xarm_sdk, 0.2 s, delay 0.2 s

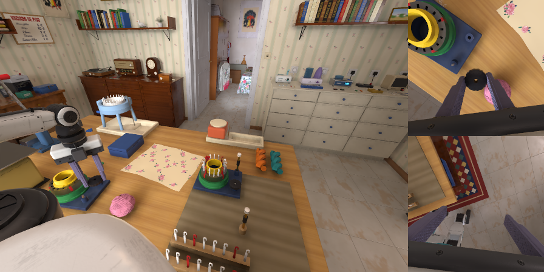R 432 -250 383, 0 0 -100, 0 -100 0, 128. L 141 652 124, 1 -1 -100, 98 -18 1, 46. Base. Head 46 32. Camera 133 64 575, 59 61 -52, 72 -70 0
right.set_servo_cartesian([432.5, -250.4, 383.4, -179.9, 0.0, 0.0])
right.set_gripper_position(850)
left.set_servo_cartesian([141.5, 651.7, 124.0, 179.6, 0.3, 79.5])
left.set_gripper_position(308)
base.move(0.0, 0.0, 0.0)
head.move(45.7, 31.6)

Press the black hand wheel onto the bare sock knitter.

right.set_servo_cartesian([432.5, -250.6, 383.0, -179.9, 0.0, 0.0])
left.set_servo_cartesian([87.1, 689.5, 79.9, 180.2, -0.1, 85.7])
left.set_gripper_position(242)
head.move(45.6, 31.7)
